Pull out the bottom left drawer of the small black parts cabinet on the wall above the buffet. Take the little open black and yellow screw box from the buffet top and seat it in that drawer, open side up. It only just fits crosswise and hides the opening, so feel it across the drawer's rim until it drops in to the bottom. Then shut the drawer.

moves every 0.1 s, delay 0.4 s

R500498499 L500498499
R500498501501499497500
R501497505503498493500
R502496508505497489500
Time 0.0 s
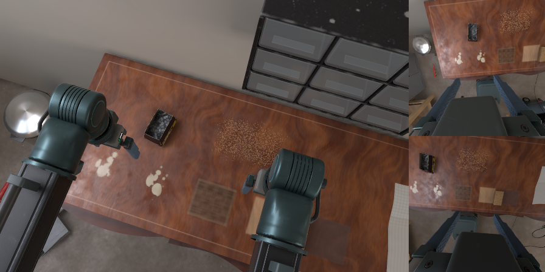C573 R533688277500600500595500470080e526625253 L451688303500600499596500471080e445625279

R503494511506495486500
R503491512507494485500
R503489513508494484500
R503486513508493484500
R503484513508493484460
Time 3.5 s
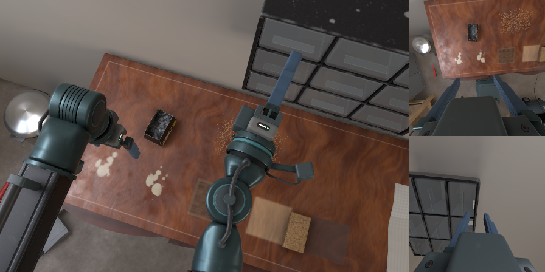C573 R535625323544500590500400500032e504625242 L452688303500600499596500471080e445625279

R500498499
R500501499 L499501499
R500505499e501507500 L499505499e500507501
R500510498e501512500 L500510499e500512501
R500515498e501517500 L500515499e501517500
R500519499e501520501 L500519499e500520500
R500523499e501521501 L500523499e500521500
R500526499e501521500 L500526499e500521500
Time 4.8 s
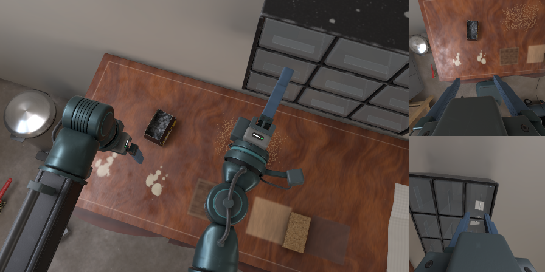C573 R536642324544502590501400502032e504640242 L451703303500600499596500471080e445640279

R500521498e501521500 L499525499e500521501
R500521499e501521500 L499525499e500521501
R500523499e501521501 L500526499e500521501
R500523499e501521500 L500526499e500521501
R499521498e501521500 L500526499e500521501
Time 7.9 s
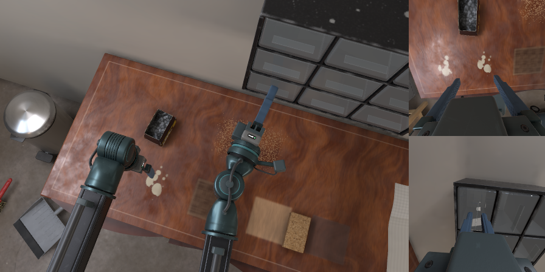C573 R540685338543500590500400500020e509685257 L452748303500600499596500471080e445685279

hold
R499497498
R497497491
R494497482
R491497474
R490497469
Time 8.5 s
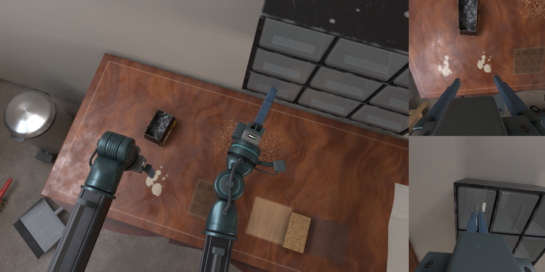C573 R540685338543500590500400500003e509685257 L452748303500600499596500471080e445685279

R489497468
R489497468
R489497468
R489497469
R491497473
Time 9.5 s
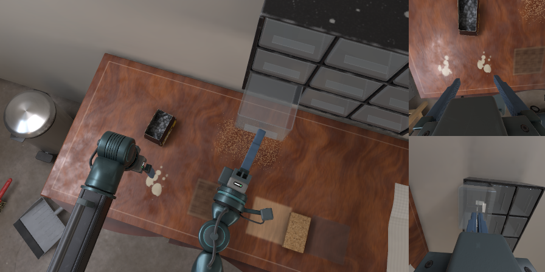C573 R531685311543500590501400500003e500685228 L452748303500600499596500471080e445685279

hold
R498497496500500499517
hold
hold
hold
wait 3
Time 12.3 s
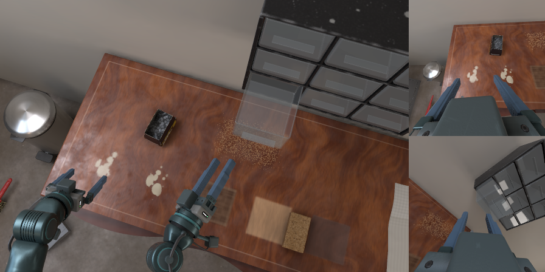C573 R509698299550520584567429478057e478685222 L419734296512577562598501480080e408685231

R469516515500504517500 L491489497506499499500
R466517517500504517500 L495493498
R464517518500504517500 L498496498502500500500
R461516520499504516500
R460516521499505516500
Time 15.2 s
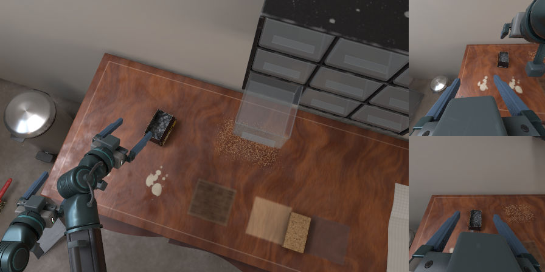C573 R453729328534561571590500457080e438690260 L408729294513561578599500484080e400690220

R501523499502500499500e501521501 L500523499e500521501
R501522499e500521501 L500523499e500521501
R500522499e500521500 L500522499e500521500
R500523498e500521500 L501522499e500521500
R500523499e500521501 L501523498e500521501
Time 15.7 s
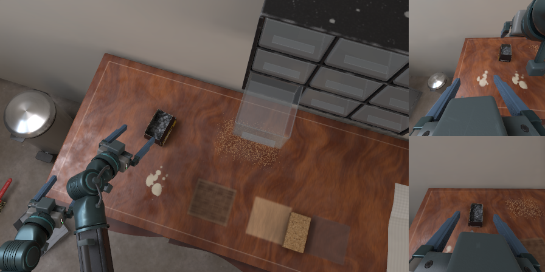C573 R453743328534563570590500457080e439703260 L408743294513563577599500484080e400703221

R501522499e500521501 L500523498e500521501
R501522499e501521501 L500523499e500521501
R500523499e501521501 L500523499e500521501
R500522499e500521501 L501522499e500521501
R500518499e499521499 L501518499e500521499
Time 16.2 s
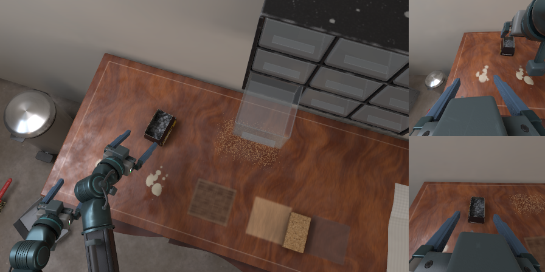C573 R453755328534563570590500457080e439715260 L408755294513563577599500484080e400715221

R501512499e499518498 L500512499e499518498
R501505499e500509499 L500506499e499509499
hold
hold
R505498506
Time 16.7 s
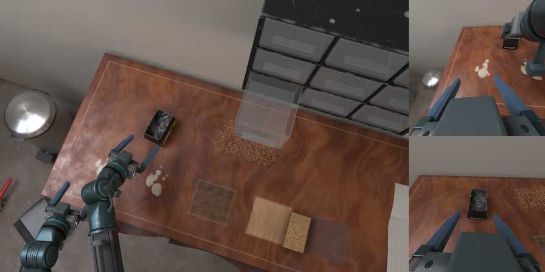C573 R453766328534562571590500457080e438727260 L408766294513561578599500484080e400727220

R510500514
R511505517496500502500
R510511517493500504500
R509514517491500505500
R509515516490500505500
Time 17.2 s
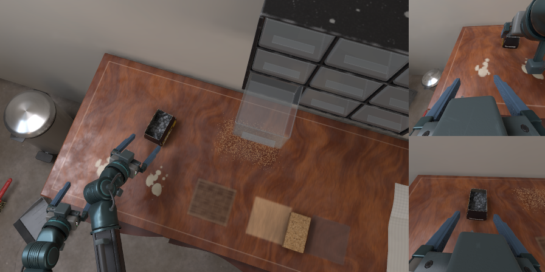C573 R456767332534563570590500457080e440728263 L408766294513561578599500484080e400728220

R508514515490500505500
R508513514491500504500
R507510512492500504500
R505507509494500503500
R504504506496500502500
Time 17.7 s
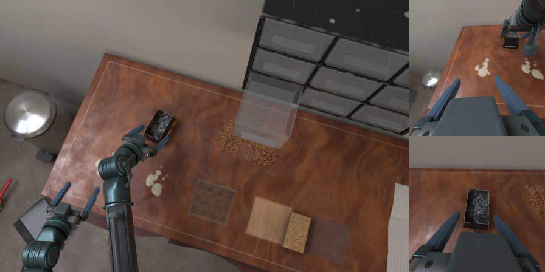C573 R460775341528575560590500457080e447728279 L408767294513561578599500484080e400728220

R503502503497500501500
hold
hold
R500497499500500500497
hold
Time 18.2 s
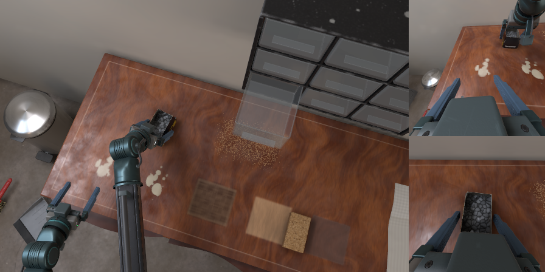C573 R463780346525582551590500457080e451728290 L408767294513561578599500484080e400728220

hold
hold
R501498499500500501497
hold
R501497499500500500497
R500497499
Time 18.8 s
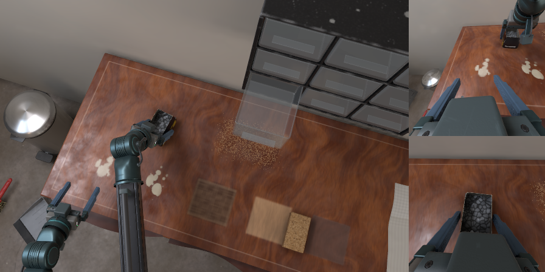C573 R463780346525583551590499457077e451728290 L408767294513561578599500484080e400728220

R500497499500500500497
hold
R500497499500500500497
hold
hold
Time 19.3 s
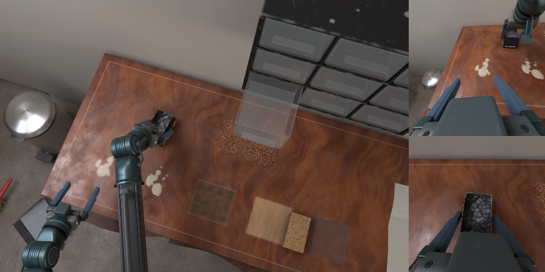C573 R463780346525583551590500457071e452728290 L408767294513561578599500484080e400728220

R500495499 L500495499
R500488499e500491501 L500489499e500491500
R500480499e500483500 L500481498e500483500
R500475498e500479499 L501476498e500479500
R500475498e500480499 L501477499e500480501
R501481498e500486499 L500484499e500486501
L500493499
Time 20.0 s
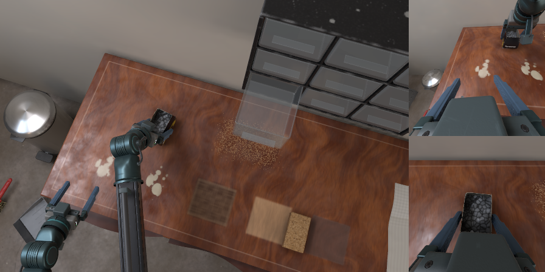C573 R463775346524583551590500457071e452724290 L408761294513561578599500484080e400724220

hold
hold
hold
R500496499
R500495499 L501496498
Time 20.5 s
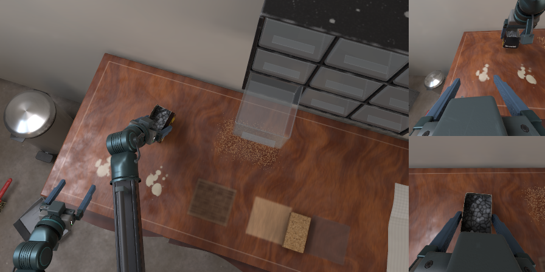C573 R463770346525583551590500457071e452717290 L408757294513562578599500484080e400717220

R500492499 L501494498
R500489498e500493499 L500491499e500493501
R500486498e500490499 L500487499e499490501
R500482498e500486499 L500483499e500486500
R500479498e500483499 L500480498e500483500
R500476499e500481499 L500478498e500481500
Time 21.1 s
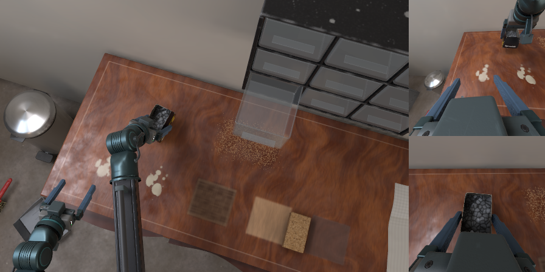C573 R463768346525583551590500457071e452716290 L408755294513562578599500484080e400716220

R500473499e499479498 L501475499e500479500
R501470498e499478497 L501472499e500478499
R501468498e499479496 L501470499e499479498
R500469499e499479497 L500471498e499479499
R500471499e499479499 L500473498e499479500
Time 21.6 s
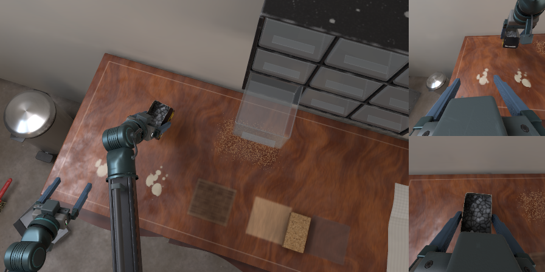C573 R463758346525582551590500457071e451706290 L408745294513561578599500484080e400706220

R500470498e500479499 L500473499498500500500e500479500
R501471498e500479499 L501473499e500479501
R501471498498500501500e500479500 L501474498e500479501
R501471499e500479500 L501474498e500479500
R500471498e500479500 L500473499e500479501
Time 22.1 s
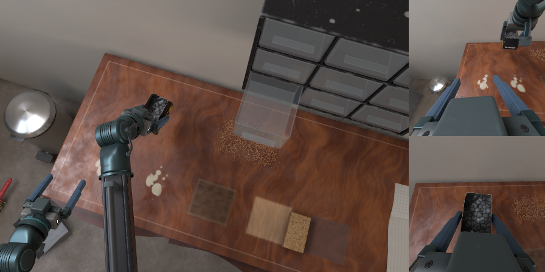C573 R463745346525581552590500457071e451693289 L408731294513560579599500484080e400693219

R500471498e500479499 L500473499e500479501
R500471498e500479499 L500473499e500479500
R500471499e500479500 L501473498e500479500
R500471499e500479499 L501473498e500479500
R500470498e500479499 L500473498e500479500
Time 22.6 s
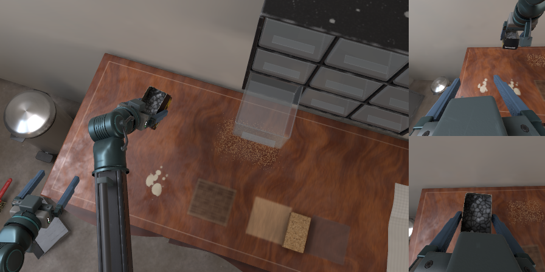C573 R463732346525581552590500457071e451681289 L408719294513560579599500484080e400681219

R501472498e501479499 L500474499e500479501
R501472498e501479500 L501474499e500479501
R501471498e500479499 L501473498e501479500
R500471498e500479499 L500473498e500479500
R500471498e500479500 L500474498e500479501
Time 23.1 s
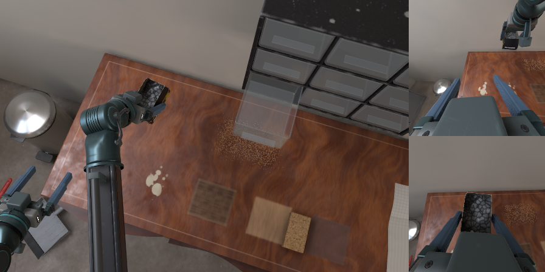C573 R463720346525581552590500457071e451668289 L408706294513560579599500484080e400668219

R500470498e500479499 L501473499e500479500
R500471498e500479499 L501473499e500479500
R500470498e500479500 L500472498e500479500
R501472499e501479500 L500474498e500479500
R501472498e501479501 L501474498e501479501
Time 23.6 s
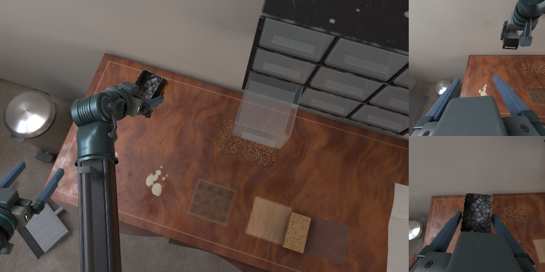C573 R463707346526581552590500457071e451656289 L408694294513560579599500484080e400656219

R501471498e500479499 L501473499e501479500
R500471498e500479499 L500473498e500479500
R500471498e500479500 L500474498e500479500
R500471498e500479500 L501473498e500479500
R500472498e500479500 L501474498e501479501
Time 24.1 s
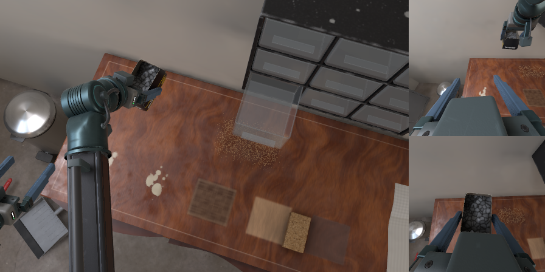C573 R463695346525581552590500457071e451643289 L408681294513560579599500484080e400643219

R500474498e501479501 L501476498e500479502
R501477498e502479503 L500479499e501479504
R501482498e502484502 L500484499e500484503
R500487499e501490502 L501488498e500490501
R500491498e500495501 L501493498e500495500
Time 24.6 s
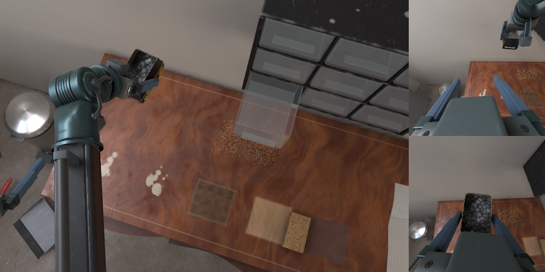C573 R463682346525582552590500457071e451631289 L408669294513561578599500483080e400631219

L500496498
hold
hold
hold
R507494495502495499500
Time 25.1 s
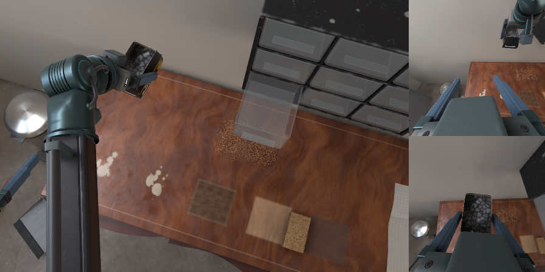C573 R463677346525583551590500457071e452625290 L408664294513562578599500484080e400625220

R515491490504490498500
R523489486505487498500
R526488484506484499500 L503497498
R527488484506483499500 L514497497500501500500
R527488485506483498500 L527498495500502500500
R526487486507483499500 L539498494500503500500
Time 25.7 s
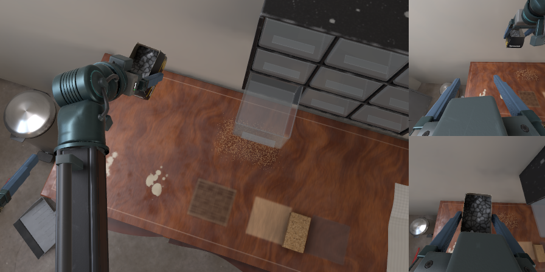C573 R468675343519579558595500469071e459625282 L408664294513562578599500483080e400625220

R526487486507482499500 L547498494500504500500
R526487486506482498500 L550498495501505500500
R526488487506483497500 L550497495501505500460
R524487487507483497500 L550498495500504500460
R524487488507483497500 L550498496500504500460
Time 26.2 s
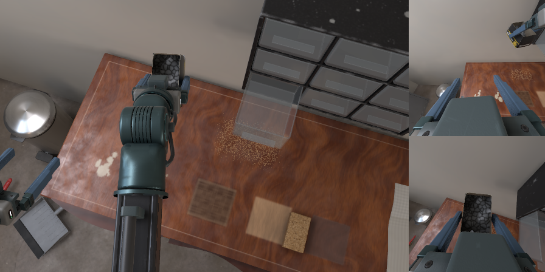C573 R483670336498571570600500502071e483625267 L424664292516562577598500479080e411625219

R524487488507483498500 L550498497500505499500
R523487489507483498500 L550498497500505499500
R523489489506483498500 L549498498500504500460
R524491489505483498500 L549498498500504500460
R524493489504482497500 L549498499500505500460
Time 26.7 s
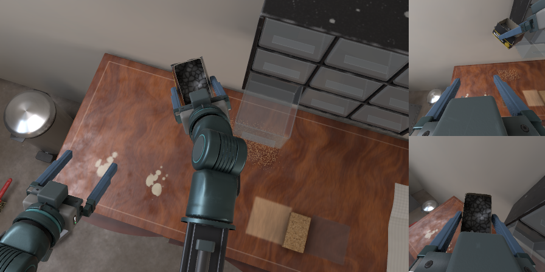C573 R496665330477562575594494535071e507625259 L452664291523562575596500471071e430625220

R524495489503482496500 L549498500500505500472
R525496490503482496500 L549498500500504499500
R525496490503482497500 L549498500500504499500
R524496490503482497500 L549498501501504500500
R524496491504482497500 L549497502501504500500
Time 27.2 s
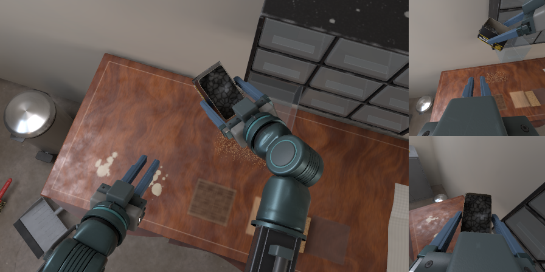C573 R510662325455558568576486563071e531625259 L480664292528562573593500464000e450625223

R524495492504483498500 L548498503500505499500
R523496492504483498500 L546498503500504499500
R520496493503485498500 L540498503500503500500
R516496495503488499500 L533498502501503500500
R511495496502491499500 L523497501
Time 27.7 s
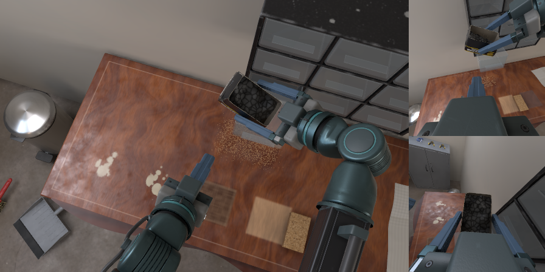C573 R524661321436557552549477584071e554625265 L507664294534562571590500457000e472625228

R506495497501494499500 L514497499500502499500
R502495498 L504497499
R500496499501500500500
L498498499
L499498499
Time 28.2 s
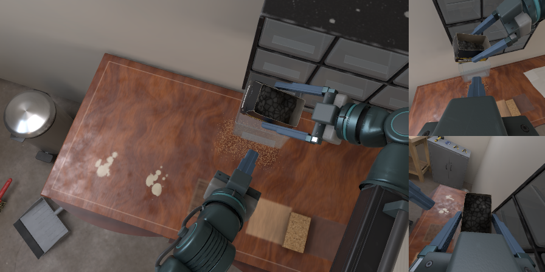C573 R533661319428556540529473592071e567625271 L524664295537562569588500453000e485625232

R499496498500500501500
hold
R499497499
R499497499
R499497499
R500501502500501497500
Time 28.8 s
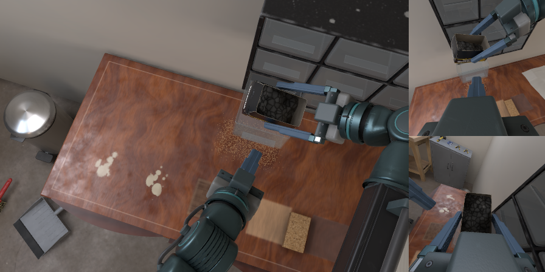C573 R533661319427556540529472592071e567625271 L525664295538562569588500452000e485625232

R500506505500502494500
R499509507500502493500
R499509507500502492500
R501507505499502493500
R502504502499502495500
R502503501499502496500
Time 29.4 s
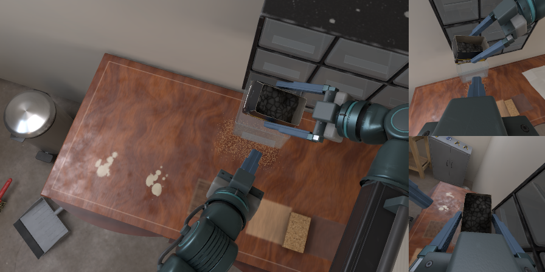C573 R533664321432561541529471591071e564625273 L525664295538562569588500452000e485625232

R500502501499501496500
R499503502499501496500
R499504503498502495500
R499505503498502494500
R499505503498502494500
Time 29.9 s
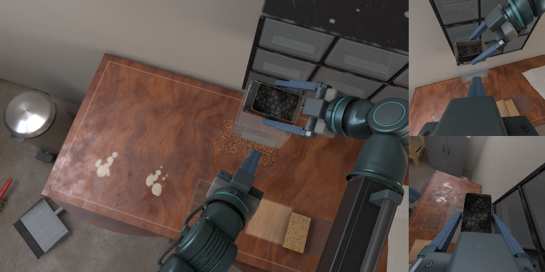C573 R534669323440568542529470591071e561625274 L525664295538561569588500452000e485625232

R499504503498502494500
R499502502499502495500
R499499500500501497500
hold
hold
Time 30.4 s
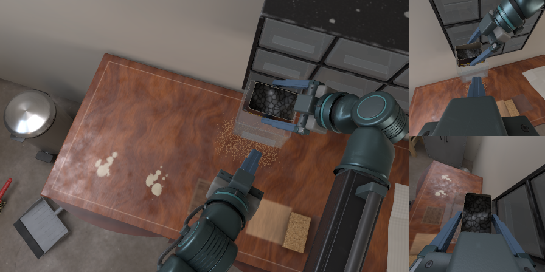C573 R534674326449576541529470591071e555625277 L525664295538561569588500452000e485625232

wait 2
R499499499 L499500499
R499505499e500508502 L499506499e501508501
R499512499e500515502 L499513499e501515501
R499515498e501518501 L499515499e501518501
R499511498500500500500e501514501 L499512499e501514501
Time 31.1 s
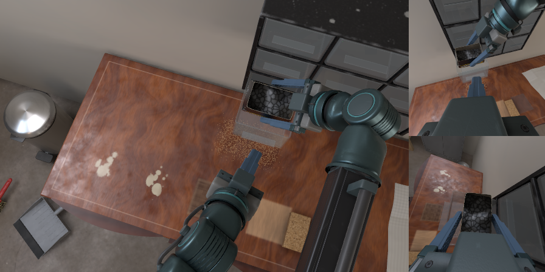C573 R534675326453578541529469591071e554626277 L524664296538561569588500452000e485626232

hold
L498498498
hold
hold
hold
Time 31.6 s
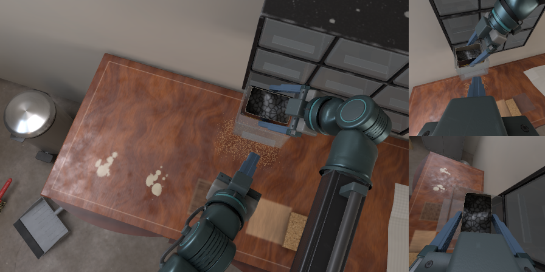C573 R534682326453578541529470591071e554633277 L525672296538561569588500452000e485633232

R500496502502500499500
R501495504503500499500
R500494504503500499500
R501494503503500499500
R500495501
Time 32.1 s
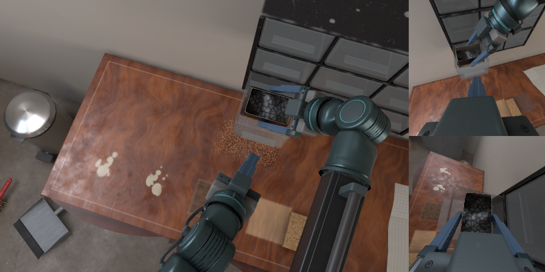C573 R534682327453578542529469591071e554632277 L524671296538562569588500452000e485632232

hold
hold
hold
R499501499e500505501 L499503499e501505501
R499509499e500513501 L499510499e501513501
R499515499e500518500 L499516499e501518501
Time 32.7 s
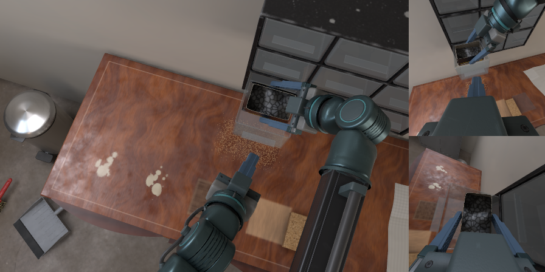C573 R535681329454577544528465589071e554632278 L524671296538562569588500452000e485632232

R499513498e501517500 L499514499e501517500
R499506498e500510501 L499507498e501510501
Re500504501 Le501504501
hold
hold
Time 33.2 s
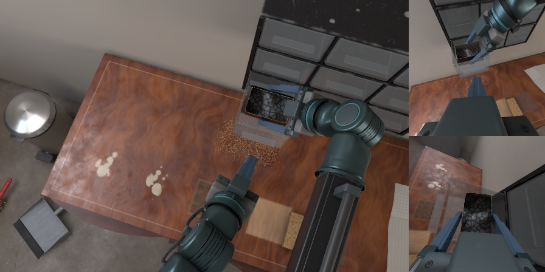C573 R535688329454577544528465589071e554639278 L524678296538562569588500452000e485639232

L499498499
R499496499501500500505
R499497499
R499498499500500500500 L499498499
hold
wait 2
